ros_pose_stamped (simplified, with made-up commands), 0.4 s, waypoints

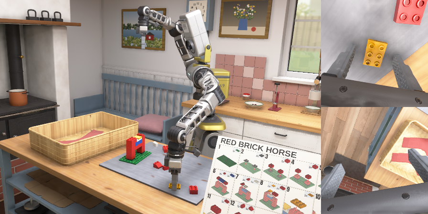R 399 -63 536, 0 0 -100, 0 100 0, 110. L 258 709 27, -1 0 -100, 17 98 0, 64. Base. Camera 393 1793 618, -6 -97 -24, -100 5 3
right_pose: {position: {x: 0.3988, y: -0.0632, z: 0.5361}, orientation: {x: 0.000, y: 1.000, z: 0.001, w: 0.000}}
right_gripper: {position: 0.1100}
left_pose: {position: {x: 0.2578, y: 0.7088, z: 0.0271}, orientation: {x: -0.088, y: -0.996, z: 0.002, w: 0.003}}
left_gripper: {position: 0.0643}
base: {forward: 0.0000, left: 0.0000, turn_left: 0.000}

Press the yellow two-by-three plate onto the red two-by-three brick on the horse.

right_pose: {position: {x: 0.3986, y: -0.0634, z: 0.5362}, orientation: {x: 0.000, y: 1.000, z: 0.001, w: 0.001}}
left_pose: {position: {x: 0.2577, y: 0.7087, z: 0.0237}, orientation: {x: -0.088, y: -0.996, z: 0.001, w: 0.000}}
base: {forward: -0.0002, left: -0.0001, turn_left: 0.000}
